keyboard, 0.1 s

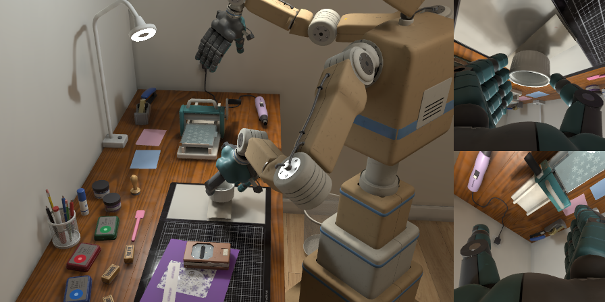R -12 673 1809, -21 95 24, -72 2 -69, 156, tips 0 -96 181, 43 93 184, 14 93 184, -14 93 184, -43 93 184. L -10 920 1282, -31 85 43, -76 5 -65, 77, tips 0 53 180, 43 -49 184, 14 -49 184, -14 -49 184, -43 -49 184. Camera 1017, 0 53 85, 100 0 0

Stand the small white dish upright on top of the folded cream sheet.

R> f1 L> f2 x15
